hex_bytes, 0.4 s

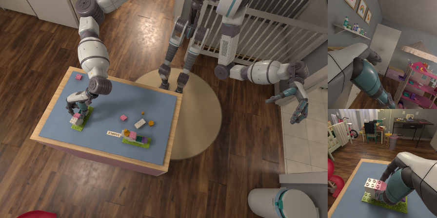R -382 926 344, -17 87 -46, -94 -1 33, 16, tips 24 34 153, 25 84 155, 9 56 79. L 647 699 323, -73 43 -53, -36 41 84, 119, tips 21 13 152, 30 -130 154, 6 -130 154. Base. Camera 1022, 10 91 39, 99 -11 0

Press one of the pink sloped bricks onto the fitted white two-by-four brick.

8918006FB800800800B8A7E27418017D88AE7F68007E6877800800800800800800000800800800800800800800800800800800800
